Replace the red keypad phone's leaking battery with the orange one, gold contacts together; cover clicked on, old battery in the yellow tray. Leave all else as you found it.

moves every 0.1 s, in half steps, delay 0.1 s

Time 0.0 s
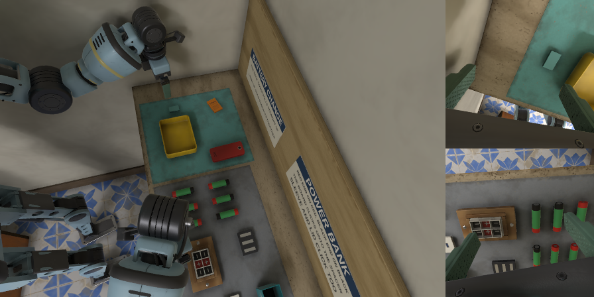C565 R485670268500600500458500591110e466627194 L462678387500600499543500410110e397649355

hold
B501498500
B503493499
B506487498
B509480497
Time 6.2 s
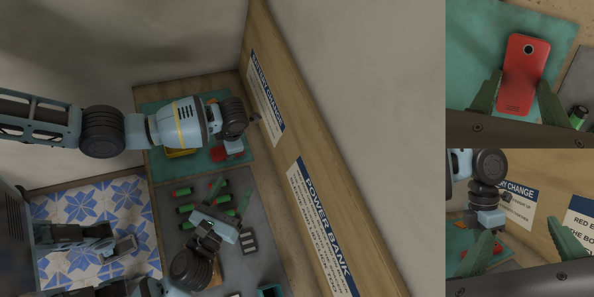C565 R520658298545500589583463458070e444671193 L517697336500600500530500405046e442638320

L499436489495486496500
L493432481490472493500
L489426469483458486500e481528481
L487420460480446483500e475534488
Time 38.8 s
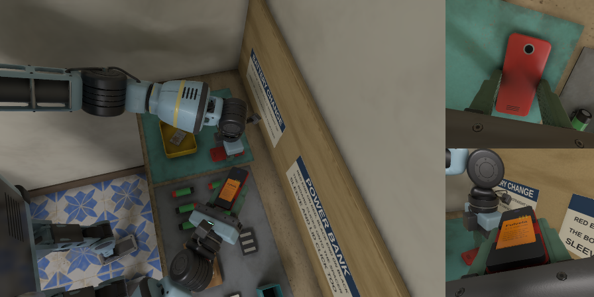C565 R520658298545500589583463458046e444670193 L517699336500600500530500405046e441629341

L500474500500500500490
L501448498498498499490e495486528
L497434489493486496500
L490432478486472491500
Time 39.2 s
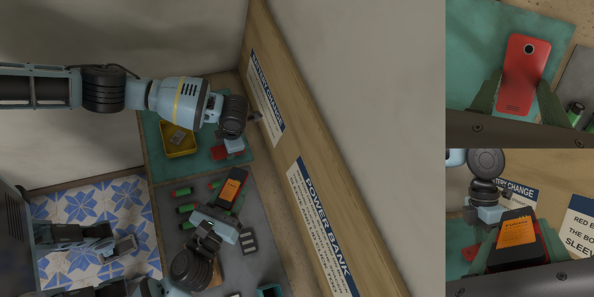C565 R520658298545500589583463458046e444671193 L517693336500600500531499405046e441628344

L486426466477458486500
L482418459472450483500
L480414456471446480500
L482412457469444480500
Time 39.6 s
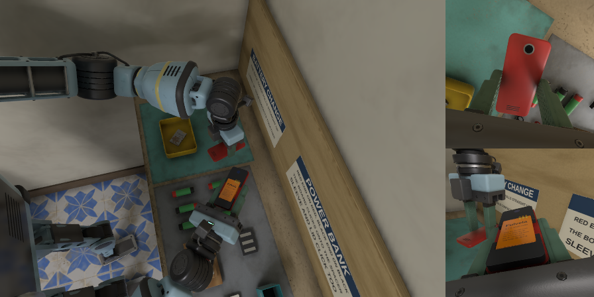C565 R520658298545500589583463458046e444671193 L514677329512598487555482418046e433631353

L487420456469444480500e460528519
L492428451470446482500
L498442441481464488500
L505454426489482494500
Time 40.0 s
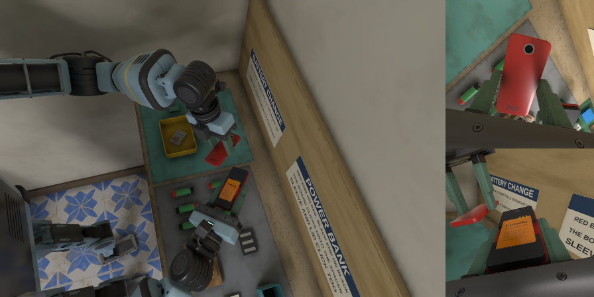C565 R520659298545500589583463458046e444671193 L511660320534591475578458453046e424637358

L513470418
L518480418
L517486428
L511490445
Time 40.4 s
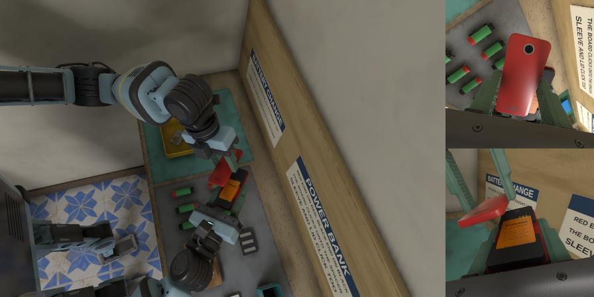C565 R520658298545500589583463458046e444671193 L513652303538589474580454462046e430638350

L505496470
hold
L500500500
hold
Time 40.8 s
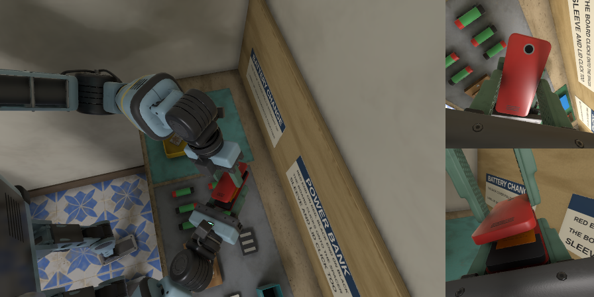C565 R520658298545500589583463458046e444671193 L515651296538589474580454461046e434637345

L501500498
L500506494503500499500
L501512490505498497500
L503512490
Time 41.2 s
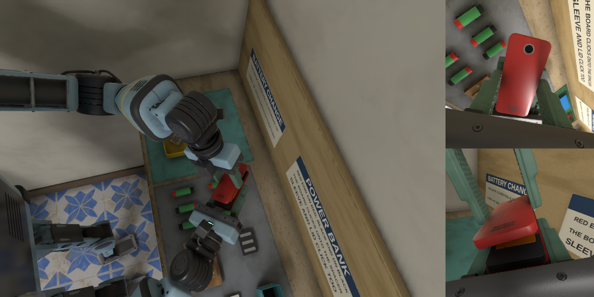C565 R520658298545500589583463458046e444671193 L515652295539589476580454461046e434638344

L502508494
L499504496
L498502493
L498502493505498497500
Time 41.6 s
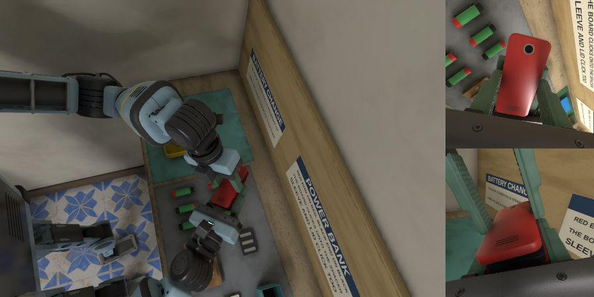C565 R520658298545500589583463458046e444671193 L515653294539589476580454461046e434638344

L501504496508496496500
L506502495505498497500
L508498496502500501500
L507498498505500510500
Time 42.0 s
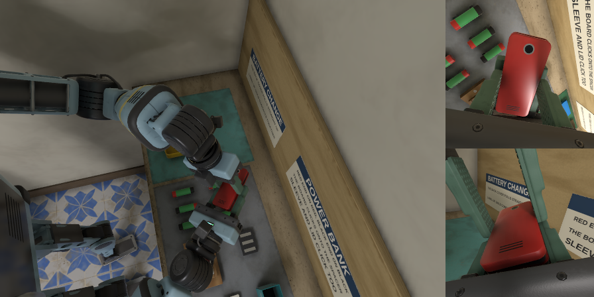C565 R520658298545500589583463458046e444671193 L516654293542589481580454461046e434638343

L505502497508500515500
R497498501 L503506499505500510500
R495496503 L502510501
R492490504 L502514501
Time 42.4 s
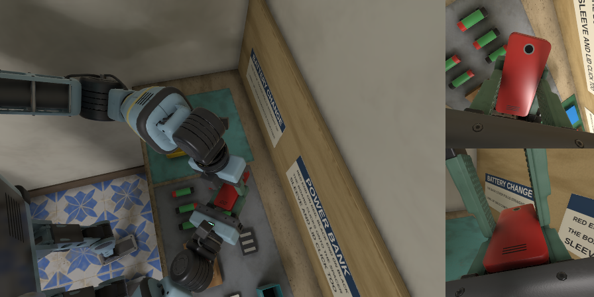C565 R520658297545501589583463458046e444671193 L516654293534593484583462459046e438635340

R492482506 L504518499500500500500
R490476505 L507522498
R490474505 L508524496
R491480508 L504518499
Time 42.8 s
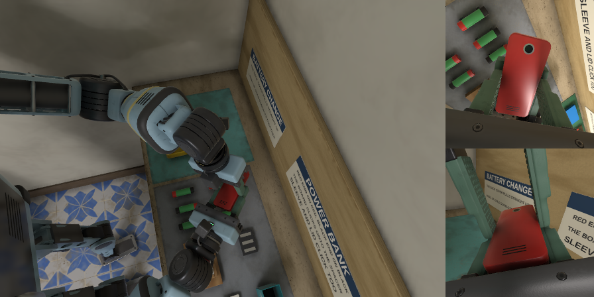C565 R520659297546502589583463458046e442671194 L516655292534593483583462459046e438635340

R494486506 L502510501
R494492505 L499502502e500496506
R497498501 L497494501
R499500502 L497494501
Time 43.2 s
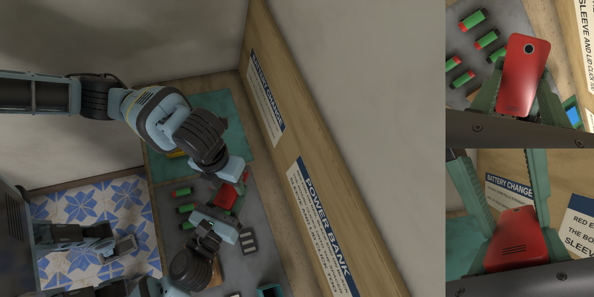C565 R520658298545501589583463458046e442671194 L516654293534593485583462459046e438635341

hold
L498496499
hold
R501504498500500500524
hold
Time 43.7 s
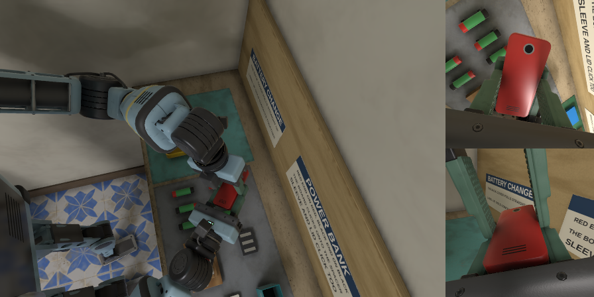C565 R520658298545501589583463458046e443671194 L516654293535593485583462459046e438634341

hold
hold
L499498504
L493488515
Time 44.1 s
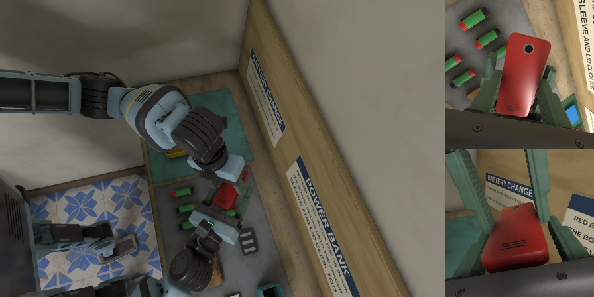C565 R520658298545501589583463458070e443671193 L516654293534593484583462459046e438634341

L487480529
L482490557
L481508580
L484526591
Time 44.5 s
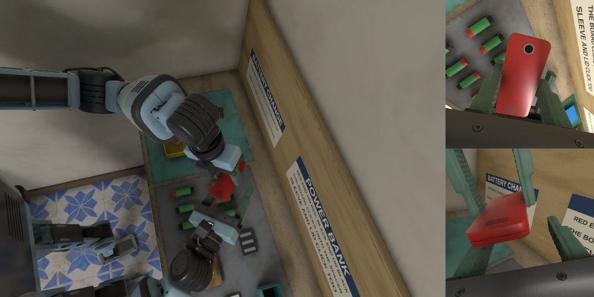C565 R520658298545501589583463458070e443671193 L513651302534593484583462459046e433635349

L489536589503506503500
L497550575510526509500
L505562558516546516500
L511574550521554519500
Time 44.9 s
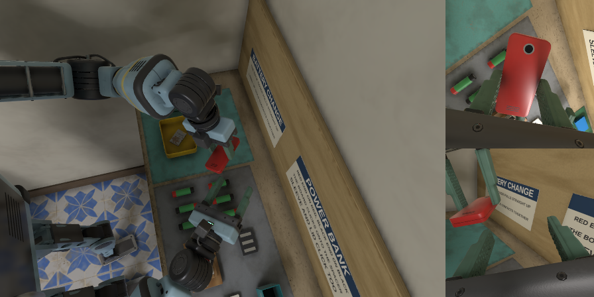C565 R520658298545501589583463458070e443671193 L511659318530594484580466451046e428635355

R500500500 L516582549523556520500
L518586550521558519500
L518582548520556517500
L516572543519550514500
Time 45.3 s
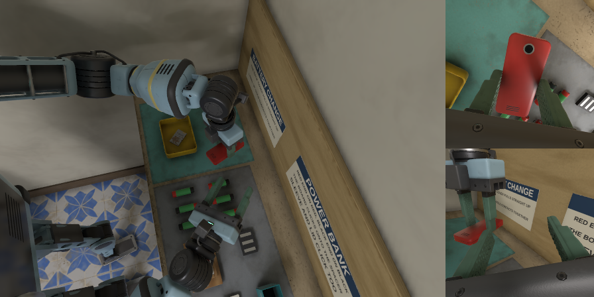C565 R520658298545501589583463458070e443671193 L514676329510599490556486418046e434630353

L513564531515540511500
L507558519510524507500
L503552509
L501540503
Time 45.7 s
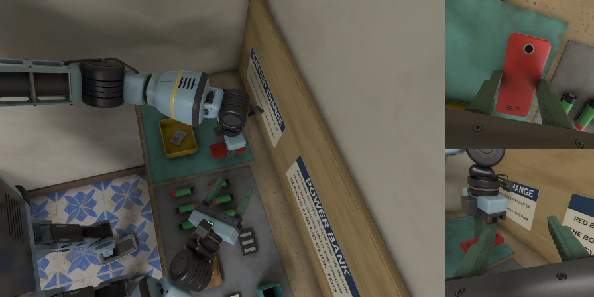C565 R520658298545501589583463458070e443671193 L517691336500600499530500405046e441627345

L500526500
L500512500
hold
hold
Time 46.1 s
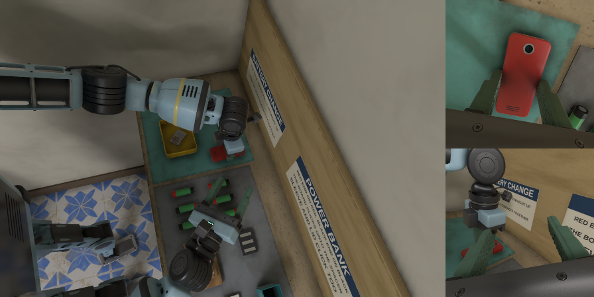C565 R520658298545501589583463458070e443671193 L517697336500600500530500405046e441629342

hold
L500500500500500500526
hold
hold
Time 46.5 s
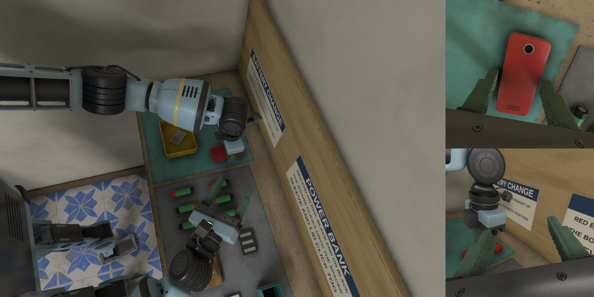C565 R520658298545501589583463458070e443671193 L517697336500600500530500405063e441629342

hold
L500490500
L500470500
L498446499e495484528
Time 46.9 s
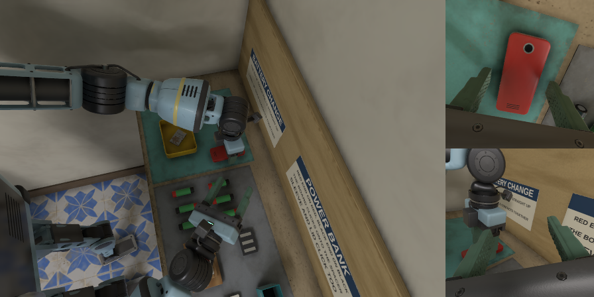C565 R520658298545501589583463458070e443671193 L517696336500600500530500405072e441628342

L496430499e494478534
L492422498
L487424496
L485432495
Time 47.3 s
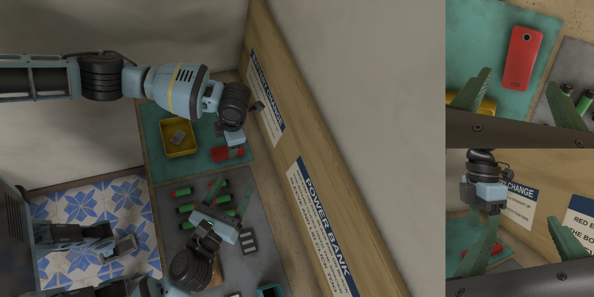C565 R520658298545501589583463458070e443671193 L516681336500600500530500405072e440625348

L487450496
L492468498
hold
hold
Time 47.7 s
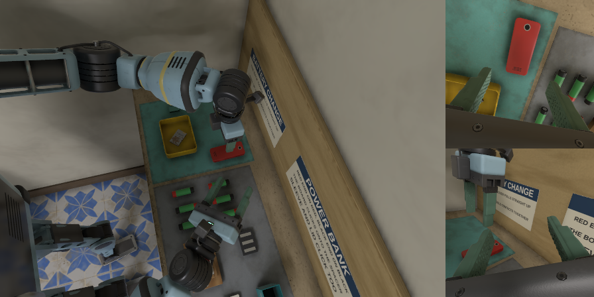C565 R520658298545501589583463458070e443671193 L514671335500600500530500405072e438623353

L500500500
hold
hold
hold
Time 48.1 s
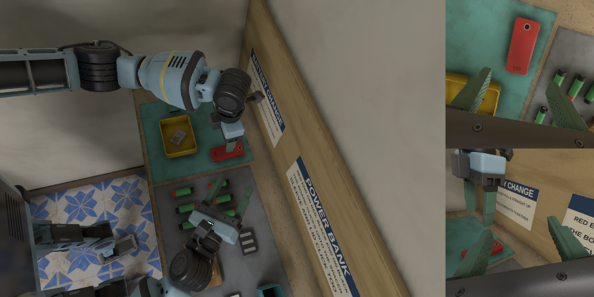C565 R520658298545501589583463458070e443671193 L514671335500600500530500405072e439622353

hold
hold
hold
hold
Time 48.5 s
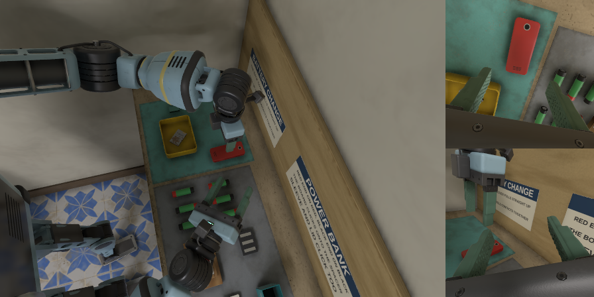C565 R520658298545501589583463458070e443671193 L514671335500600500530500405072e439622353

done
